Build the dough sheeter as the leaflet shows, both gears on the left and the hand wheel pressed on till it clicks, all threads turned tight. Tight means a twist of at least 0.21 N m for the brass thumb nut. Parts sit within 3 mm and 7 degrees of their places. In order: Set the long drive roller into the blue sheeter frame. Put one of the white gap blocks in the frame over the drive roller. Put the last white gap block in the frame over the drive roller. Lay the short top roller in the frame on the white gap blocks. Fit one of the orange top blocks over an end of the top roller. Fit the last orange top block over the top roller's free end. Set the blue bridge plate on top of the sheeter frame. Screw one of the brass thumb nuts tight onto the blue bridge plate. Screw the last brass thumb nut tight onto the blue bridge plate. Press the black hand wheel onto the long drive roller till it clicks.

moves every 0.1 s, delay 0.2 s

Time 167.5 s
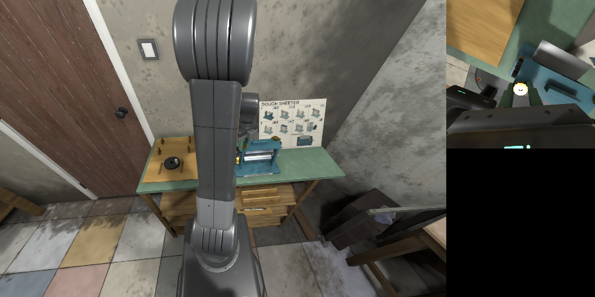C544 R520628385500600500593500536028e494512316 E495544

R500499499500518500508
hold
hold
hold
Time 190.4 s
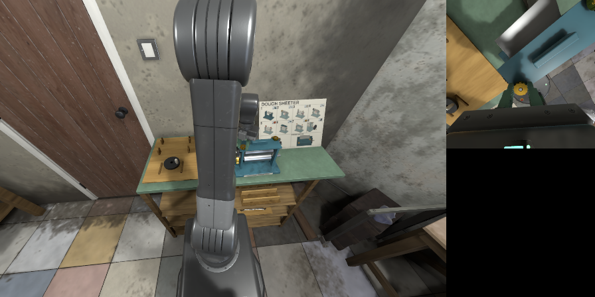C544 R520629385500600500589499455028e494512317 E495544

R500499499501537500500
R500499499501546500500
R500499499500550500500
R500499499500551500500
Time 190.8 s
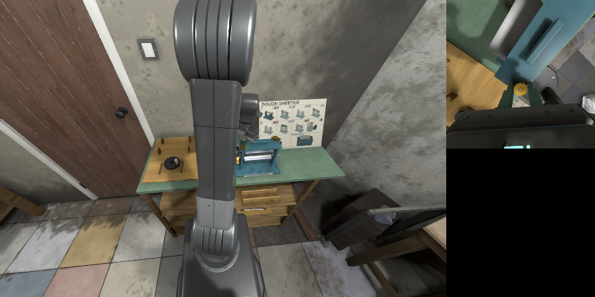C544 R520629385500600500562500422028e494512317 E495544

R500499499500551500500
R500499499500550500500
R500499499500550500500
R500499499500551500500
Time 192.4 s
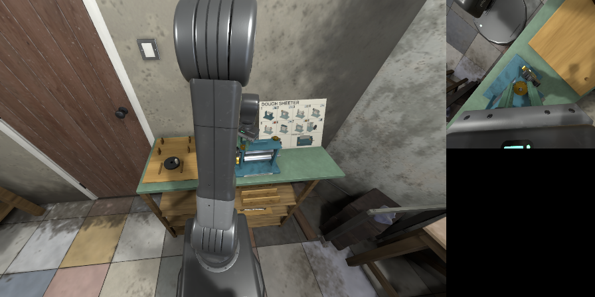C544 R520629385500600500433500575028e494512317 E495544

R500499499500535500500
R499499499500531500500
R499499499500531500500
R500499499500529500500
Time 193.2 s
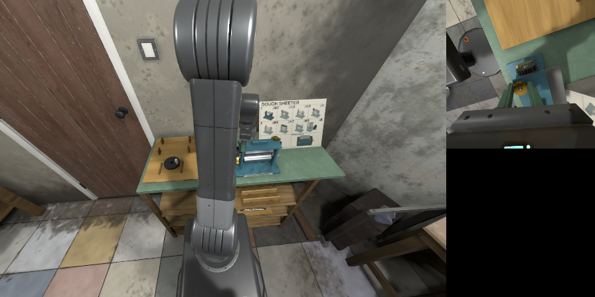C544 R520629385500600500517500599029e494512317 E495544

R500499499500504499500
R500499499500507499500
R499499499500508500500
R499499499500508500500
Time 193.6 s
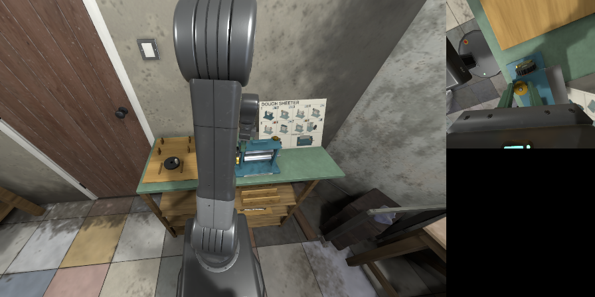C544 R520629385500600500523500597029e494512317 E495544

hold
R500499499
hold
hold
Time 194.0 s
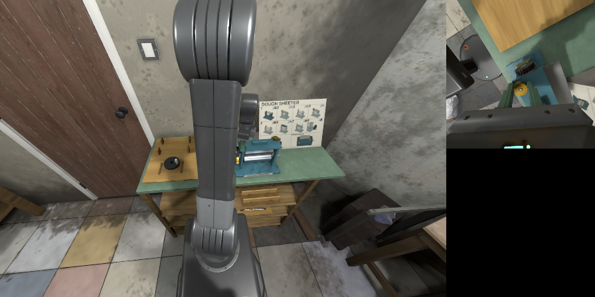C544 R520629385500600500528500596028e494512317 E495544

R500499499500505500500
R500499499500510500500
R500499499500512500500
R500499499500511500500
R499499499500507500500
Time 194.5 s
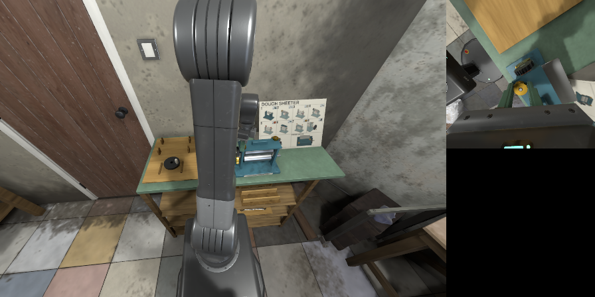C544 R520629385500600500539500592028e494512317 E495544

hold
hold
R500499499500502500510
R500499499500502500509
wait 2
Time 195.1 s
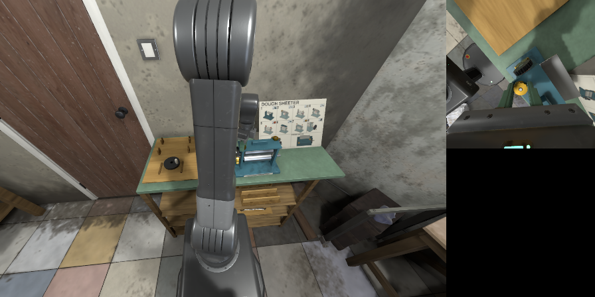C544 R520629385500600500544500590028e494512317 E495544

hold
hold
R499498500
R499492500
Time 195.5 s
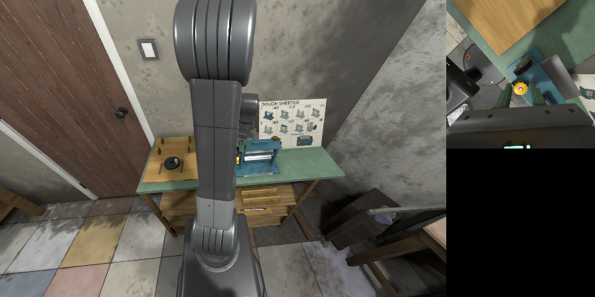C544 R520629385500600500545500589037e494512317 E495544

R498485499
R488482500499499498500
R475485501498498496500
R463496503497497494500
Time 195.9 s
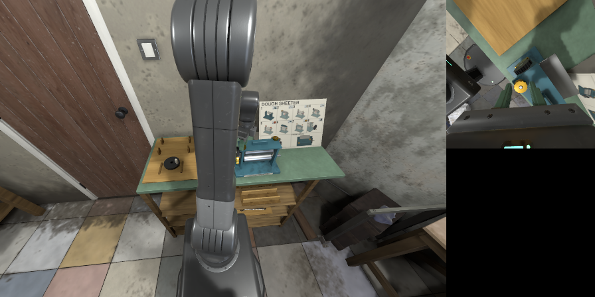C544 R519624385501600500545500589037e493511313 E495544

R455506504497496493500
R452511504497496493500
R453513503497496492500
R453513503497496492500
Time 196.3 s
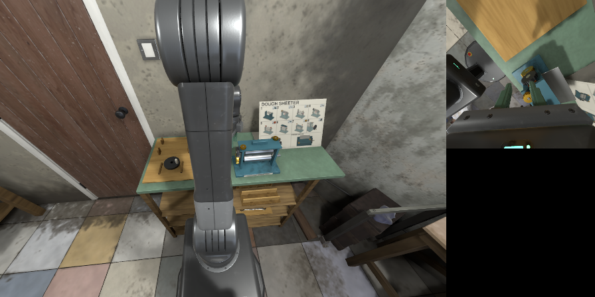C544 R502624386511599495540500592037e487512315 E495544

R453513504497496493540
R454513504497497493540
R454514504497497492540
R453514504497496492540
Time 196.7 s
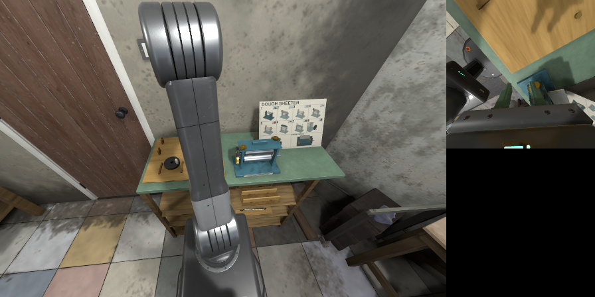C544 R482629388523597492535500594037e477515323 E495544

R453513504497496493540
R454512504497496493540
R454513504498496492537
R454513504498497492500
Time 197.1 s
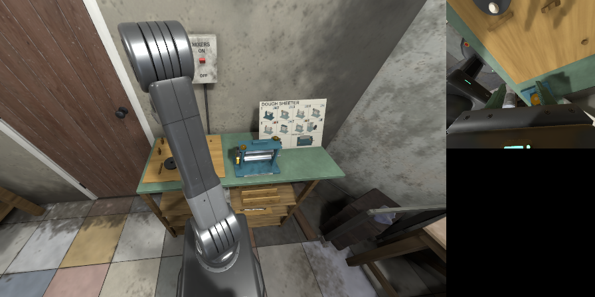C544 R461635390536593489529500596077e462522332 E495544

R454512504498497492500
R454512504498496493500
R454513504498496493500
R456512504498496492500
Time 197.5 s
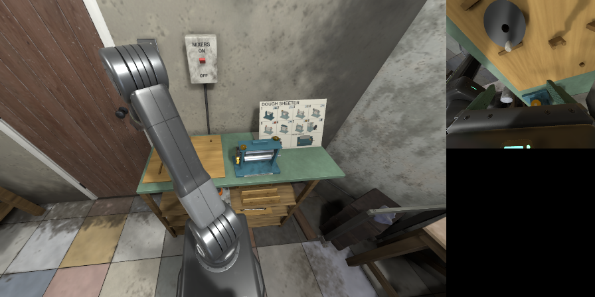C544 R440641392549587488524500597110e445532339 E495544

R458511504498497492500
R465509503499497494500
R472507502499498496500
R481505501500498497500
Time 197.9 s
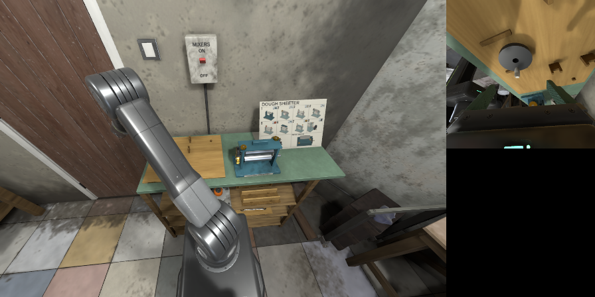C544 R421647394559580489519500598110e430545343 E495544

R488503501500499498500
R495501500
R499500500500500500500
hold
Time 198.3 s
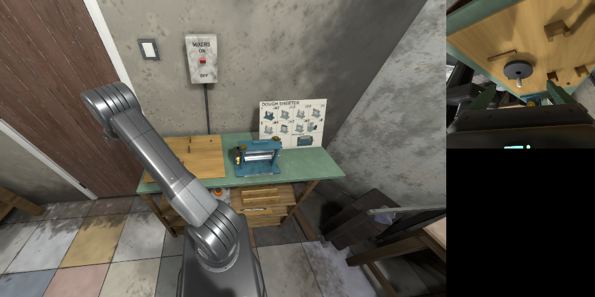C544 R413649395563577489517500599110e424550344 E495544

R501499499
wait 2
R502499499
hold
R502499499
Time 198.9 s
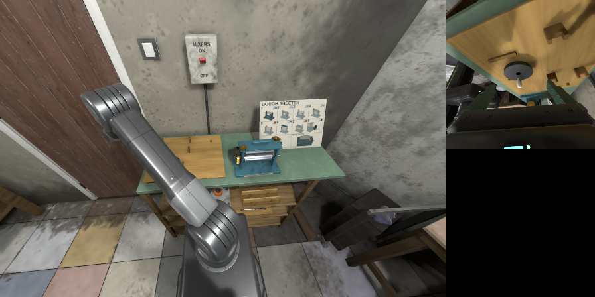C544 R413649395563577489517500599110e424550344 E495544

hold
hold
R504504498
R508510497
R512518495500499500500
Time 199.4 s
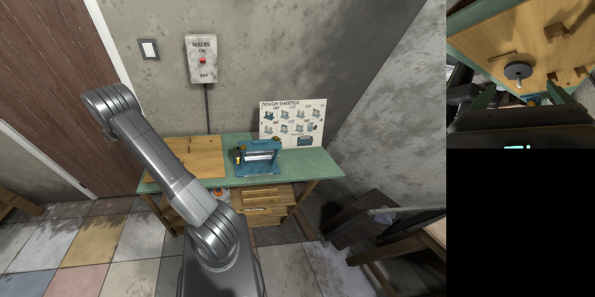C544 R413649395563577489517500599110e424550344 E495544

R515523494
R516524494500499500500
R515522495
R514518496
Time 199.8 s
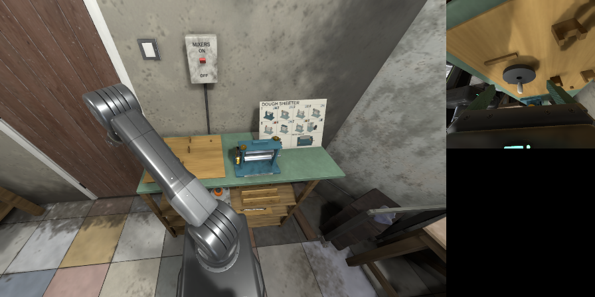C544 R419658393563577490516500599110e424552345 E495544

R513515497
R510511497
R507507498
R504503499
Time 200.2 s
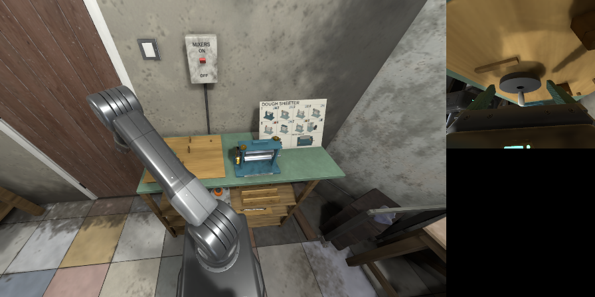C544 R424666392563577490515500599110e424554347 E495544

hold
hold
hold
R501499499500500500460
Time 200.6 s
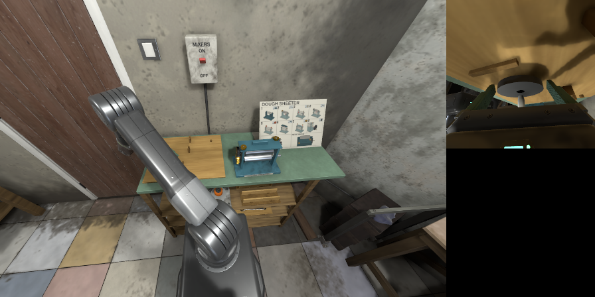C544 R425667392563577490515500599110e424554347 E495544

R501499499500500500460
R501499499500500500460
hold
R501499499500500500460
R501499499500500500490
R501499499500500500490
R501499499500500500490
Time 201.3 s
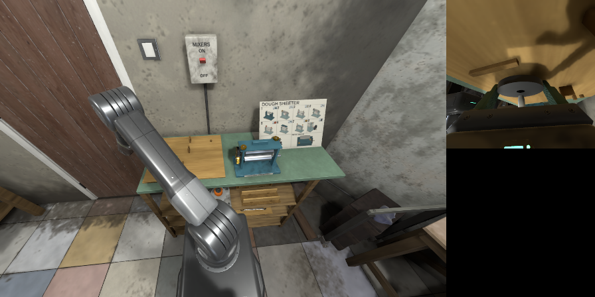C544 R425667391564576490515500599089e424554347 E495544

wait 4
R501491500
R503481500500499501500
R513474500502498504500
R526471500503497506500
R536471501504496509500
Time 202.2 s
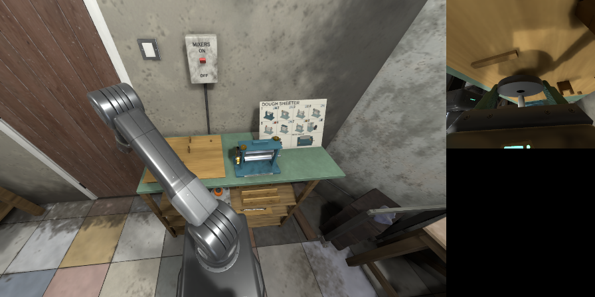C544 R429659392561579493513499599089e428548345 E495544

R542473503505495511500
R545473503505495511500
R545473502504495511500
R544474502504495512500
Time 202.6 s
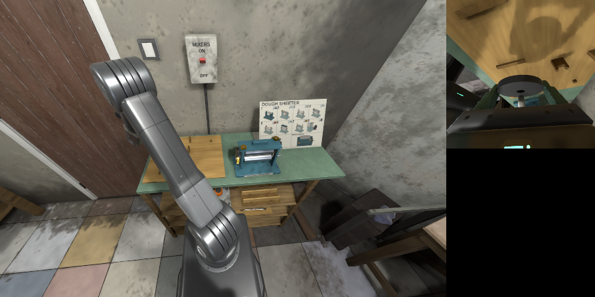C544 R447647393547588502506494600089e447530338 E495544

R544474502505495512500
R544474501505495511500
R544473501504495511500
R544473502504495511500
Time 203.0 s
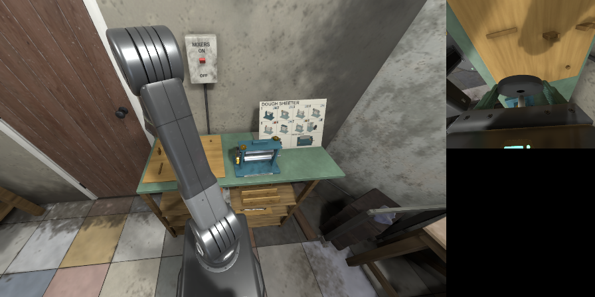C544 R464638394532594511501489599089e467518327 E495544

R544473502505495511500
R543473502505494512500
R543473501504494512500
R543473502504495512500
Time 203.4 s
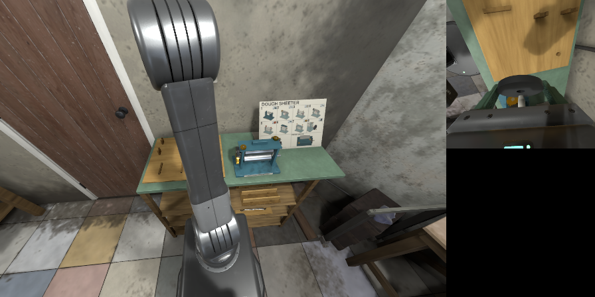C544 R483626395513597519495481598089e483512313 E495544

R543474502503495512500
R542477502503495511500
R542481502503495509500
R543484502503494511500
